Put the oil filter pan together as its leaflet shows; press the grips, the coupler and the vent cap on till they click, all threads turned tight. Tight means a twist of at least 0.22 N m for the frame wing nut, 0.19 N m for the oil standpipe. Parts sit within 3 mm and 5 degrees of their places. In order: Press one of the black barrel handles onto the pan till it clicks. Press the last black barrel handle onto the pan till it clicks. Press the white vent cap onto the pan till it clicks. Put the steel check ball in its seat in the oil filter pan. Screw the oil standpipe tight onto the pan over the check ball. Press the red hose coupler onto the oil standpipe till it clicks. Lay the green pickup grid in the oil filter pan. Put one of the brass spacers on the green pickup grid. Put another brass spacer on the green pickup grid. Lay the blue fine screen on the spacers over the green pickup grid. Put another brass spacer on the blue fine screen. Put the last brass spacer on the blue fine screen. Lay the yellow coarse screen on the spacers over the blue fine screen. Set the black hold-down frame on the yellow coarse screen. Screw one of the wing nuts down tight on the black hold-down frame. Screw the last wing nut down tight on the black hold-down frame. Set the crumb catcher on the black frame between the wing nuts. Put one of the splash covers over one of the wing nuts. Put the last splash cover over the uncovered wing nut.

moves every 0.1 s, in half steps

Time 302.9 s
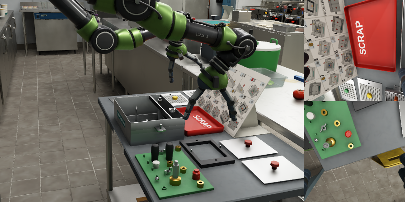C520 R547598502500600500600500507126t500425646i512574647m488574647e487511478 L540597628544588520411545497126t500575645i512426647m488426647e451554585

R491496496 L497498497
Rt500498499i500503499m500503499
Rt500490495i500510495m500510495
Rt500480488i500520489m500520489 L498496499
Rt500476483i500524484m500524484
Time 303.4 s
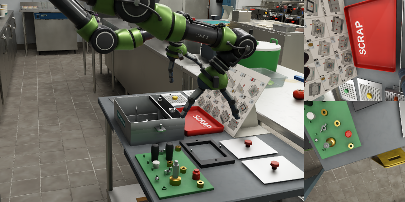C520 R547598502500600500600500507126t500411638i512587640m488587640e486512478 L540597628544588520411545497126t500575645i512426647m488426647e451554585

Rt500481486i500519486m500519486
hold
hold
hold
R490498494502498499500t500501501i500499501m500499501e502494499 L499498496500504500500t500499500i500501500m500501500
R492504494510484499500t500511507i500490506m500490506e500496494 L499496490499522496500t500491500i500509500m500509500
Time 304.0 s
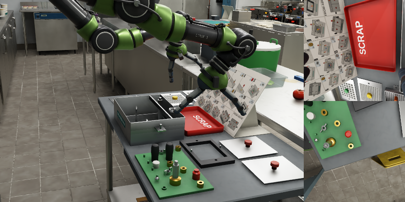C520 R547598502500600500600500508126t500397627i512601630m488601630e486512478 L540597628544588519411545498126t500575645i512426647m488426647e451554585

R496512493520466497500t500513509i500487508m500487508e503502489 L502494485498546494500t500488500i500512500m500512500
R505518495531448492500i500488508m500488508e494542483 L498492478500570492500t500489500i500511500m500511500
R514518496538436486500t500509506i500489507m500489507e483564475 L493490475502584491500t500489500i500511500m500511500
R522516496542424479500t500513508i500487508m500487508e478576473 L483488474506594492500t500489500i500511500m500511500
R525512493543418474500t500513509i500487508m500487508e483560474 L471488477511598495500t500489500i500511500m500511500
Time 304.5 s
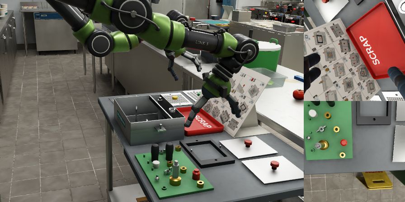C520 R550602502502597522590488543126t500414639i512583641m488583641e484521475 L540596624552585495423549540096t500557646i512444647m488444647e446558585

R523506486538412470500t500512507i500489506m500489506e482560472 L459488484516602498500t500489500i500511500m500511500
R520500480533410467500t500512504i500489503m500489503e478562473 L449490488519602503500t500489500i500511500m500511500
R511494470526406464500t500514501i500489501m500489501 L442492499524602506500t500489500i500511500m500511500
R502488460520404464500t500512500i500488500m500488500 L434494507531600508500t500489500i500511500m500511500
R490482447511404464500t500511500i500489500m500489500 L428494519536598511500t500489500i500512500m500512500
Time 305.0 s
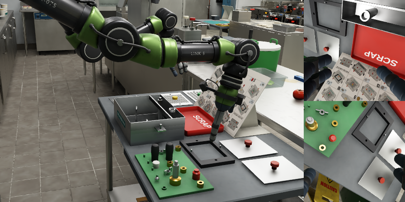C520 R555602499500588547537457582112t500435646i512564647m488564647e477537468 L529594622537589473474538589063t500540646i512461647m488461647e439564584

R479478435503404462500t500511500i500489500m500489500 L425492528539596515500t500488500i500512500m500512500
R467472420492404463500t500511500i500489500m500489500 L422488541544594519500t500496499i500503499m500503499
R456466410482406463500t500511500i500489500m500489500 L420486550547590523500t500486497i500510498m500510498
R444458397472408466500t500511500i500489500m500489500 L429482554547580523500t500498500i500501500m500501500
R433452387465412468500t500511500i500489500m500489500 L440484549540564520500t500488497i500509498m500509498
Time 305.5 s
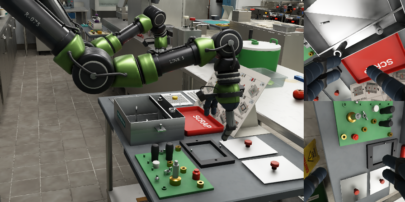C520 R549596481492592538463462585079t500451646i512548647m488548647e462555461 L512592631508599488537508593035t500525644i512473646m488473646e431568583

R424444381457418472500t500511500i500489500m500489500 L462486535529542515500t500502501i500500501m500500501
R419440381452426475500t500511500i500488500m500488500 L477492516i500500501m500500501
R428444397458442480500t500512500i500488500m500488500 Li500498501m500498501
R444456422465460486500t500503499i500498499m500498499
R465472453480478493500t500513497i500490498m500490498
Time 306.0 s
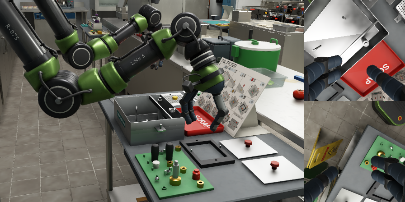C520 R534584457499600505421496561048t500467646i512532647m488532647e444568456 L507591636500600500553500585036t500527645i512474647m488474647e429569582

Rt500502500i500499500m500499500
Rt500513497i500490498m500490498
Rt500499501i500500501m500500501
Rt500498501i500500501m500500501
L498498499
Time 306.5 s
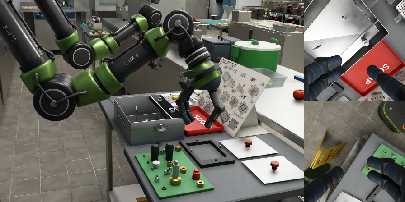C520 R532583455500600500418500557034t500475644i512527646m488527646e442569456 L507591636500600500553500585036t500527645i512474647m488474647e429569582

hold
hold
R495498497
hold
hold
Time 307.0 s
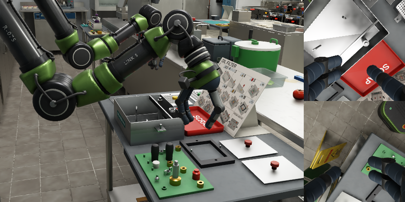C520 R532583455500600500418500557039t500471645i512528647m488528647e442569456 L507591636500600500553500585036t500527645i512474647m488474647e429569582

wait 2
B500503499
B499509497
B498516495
B497523493
B496531490
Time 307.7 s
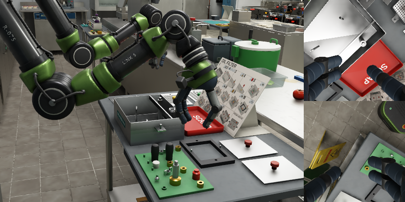C520 R530583457500600501419499559039t500471645i512528647m488528647e440569461 L508591639500600500554500584036t500527645i512474647m488474647e429569587

B495538488
B494544486
B494549485
B494554483
B494558482
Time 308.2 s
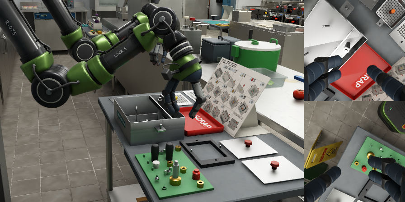C520 R522583474500600501422500563039t500471645i512528647m488528647e433569481 L510591656500600500558500581036t500527645i512474647m488474647e428569608

B493562480
R499498502 B493564480
B493566479
B492567479
B492567479
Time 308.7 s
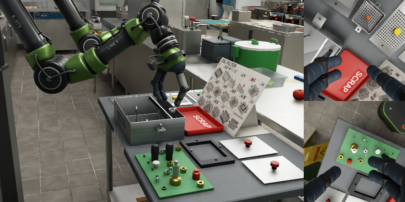C520 R514583497500600501427500568039t500471645i512528647m488528647e426569511 L516591680500600500564500577036t500527645i512474647m488474647e430569638

B492566479
B493565479
B493562480
B493559482
B493555483
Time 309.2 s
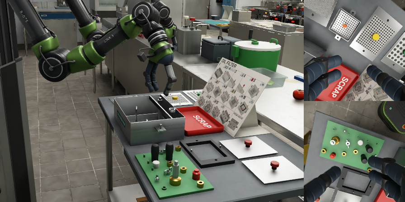C520 R508583521500600500432500574039t500471645i512528647m488528647e421569541 L523591703500600500570500572036t500527645i512474647m488474647e434569667

B494550484
B495544486
B496538488
B496532490
B497525492
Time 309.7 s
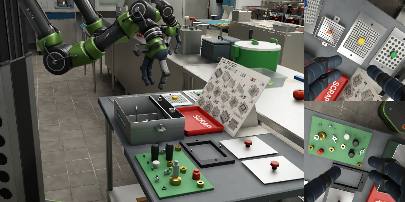C520 R504583535500600500436500577039t500471645i512528647m488528647e418569561 L528591716500600500573500568036t500527645i512474647m488474647e438569686

B498518494
B499510496
hold
hold
hold
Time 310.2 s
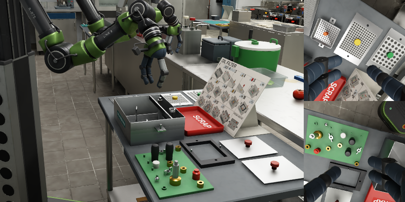C520 R503583539500600500437500578039t500471645i512528647m488528647e418569565 L530591720500600500574500567036t500527645i512474647m488474647e439569690

hold
hold
hold
hold
hold
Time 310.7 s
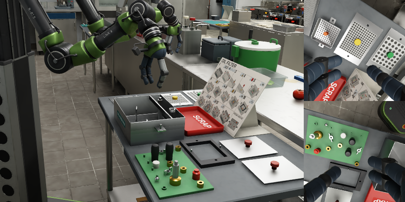C520 R503583540500600500437500578039t500471645i512528647m488528647e418569565 L530591720500600500574500567036t500527645i512474647m488474647e439569690

hold
hold
R498504499 L498502499
R498512499e502512499 L498510499e502512499
R496524501e504524499 L496524501e502524499
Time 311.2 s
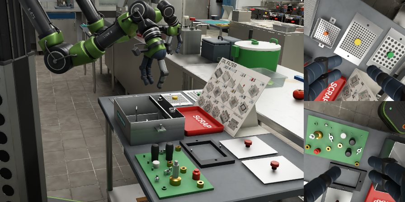C520 R504583539500600501437500578039t500471645i512528647m488528647e418570565 L530591720500600500574500567036t500527645i512474647m488474647e439570690

R496536501e504540499 L496536501e504540501
R498546501e502548499 L498548501e502548499
R498558499e500552500 L498558499e500552500
R498562499e498552501 L498562499e499552498
R498560499e498552501 L498558499e499552498
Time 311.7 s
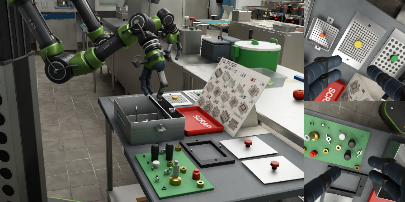C520 R503594539500600500437500578039t500471645i512528647m488528647e417580565 L530603720500600500574500567036t500527645i512474647m488474647e439580690

R498554499e502550499 L498552499e502550499
R498550499e502550499 L498550499e502550499
R498548499e504550499 L498548499e504550499
R498548499e504550499 L498548499e502550499
R498548499e504550499 L498546499e504550501
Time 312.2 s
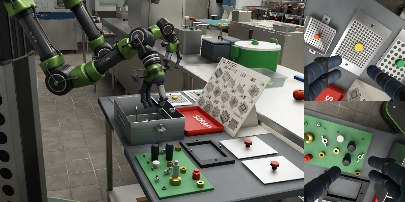C520 R503606539500600501437500578039t500471645i512528647m488528647e417591565 L530614720500600500574500567036t500527645i512474647m488474647e439591690

R498550499e502550499 L498548501e502550501
R498550501e502550499 L498550501e502550499
R496548501e502550499 L498548501e502550499
R496548501e502550499 L498548499e502550499
R498548499e502550499 L498548499e502550499
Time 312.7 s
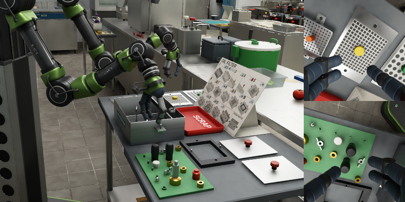C520 R503616539500600500437500578039t500471645i512528647m488528647e417602565 L530624720500600500574500567036t500527645i512474647m488474647e439602690

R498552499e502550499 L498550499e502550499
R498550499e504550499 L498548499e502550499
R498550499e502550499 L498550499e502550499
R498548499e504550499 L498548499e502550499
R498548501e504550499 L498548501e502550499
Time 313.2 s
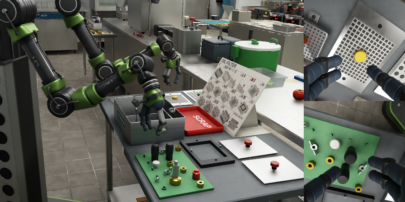C520 R503628539500600500437500578039t500471645i512528647m488528647e417613565 L530637720500600500574500567036t500527645i512474647m488474647e439613690

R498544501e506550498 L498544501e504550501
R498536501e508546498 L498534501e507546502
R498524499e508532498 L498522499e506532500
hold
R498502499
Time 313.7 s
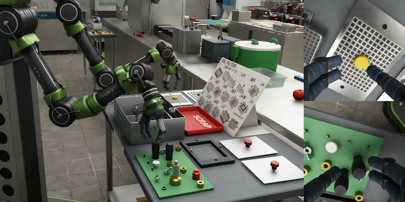C520 R503635539500600501437500578039t500471645i512528647m488528647e418622565 L530644720500600500574500567036t500527645i512474647m488474647e439622690

hold
hold
hold
R505502511 L498500501
R512502524
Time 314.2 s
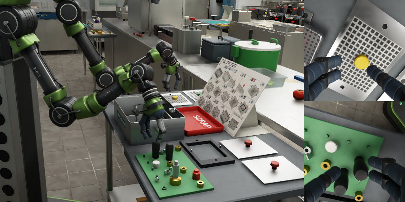C520 R504636540500600501437500578039t500471645i512528647m488528647e418622565 L530644720500600500574500567036t500527645i512474647m488474647e439622690

R517504533
R514504531
R510504522
hold
hold
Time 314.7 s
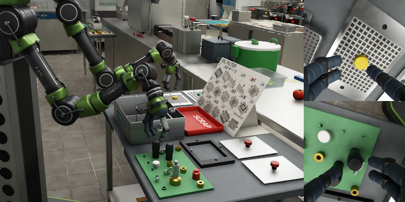C520 R507636545500600500437500578039t500471645i512528647m488528647e420621567 L530644720500600500574500567036t500527645i512474647m488474647e439622690

R498500499
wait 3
R496522499498508501500
R496544499498516501500
R496562499498516501500
R498562499t500504500i500495500m500495500
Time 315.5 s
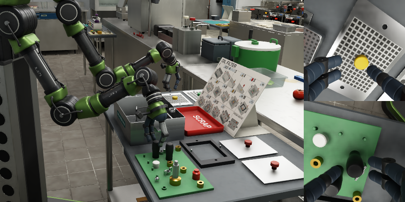C520 R506643545500600500442500582039t500471645i512528647m488528647e418622568 L530644720500600500574500567036t500527645i512474647m488474647e439622690

R498546499t500505500
Rt500505500i500495500m500495500
R498508499t500505500i500495500m500495500
Rt500505500i500495500m500495500
Rt500505500i500495500m500495500
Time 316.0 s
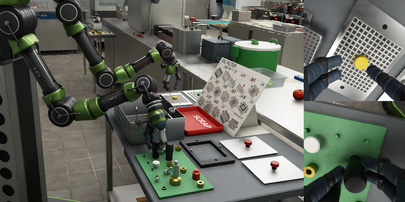C520 R506649545500600499443500582025t500478645i512521647m488521647e416623568 L530644720500600500574500567036t500527645i512474647m488474647e439622690

Rt500499500i500494500m500499500
Rt500499500i500494500
R498496499t500507498i500496498m500494498
R498474501t500520492i500489495m500486495
R498448507t500525489i500485493m500482493
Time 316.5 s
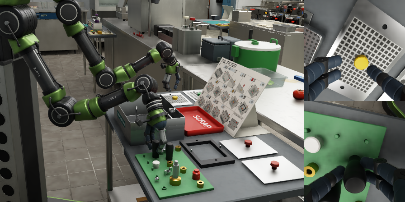C520 R506648545500600499443500582021t500480645i512517646m488520647e416623568 L530644720500600500574500567036t500527645i512474647m488474647e439622690

R493422529500494500500m500482493
R486408555500488500500t500521491i500484494m500481493
R480400590502480501500
R474402614502476501500t500522491i500483493m500480492
R470416632502472501500t500524489i500480492m500477491
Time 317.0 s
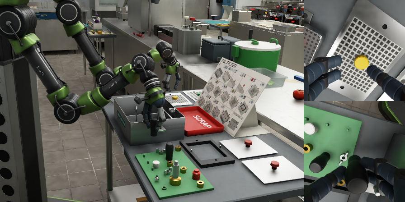C520 R504629559500600500436500577019t500482644i512517646m488520647e421621572 L530644720500600500574500567036t500527645i512474647m488474647e439622690

R469434641503470503500t500527486i500478490m500475489
R467458651503468503500t500528486i500477490m500474489
R465480658503466503500
R462496665503464503500
R462500665503464503500
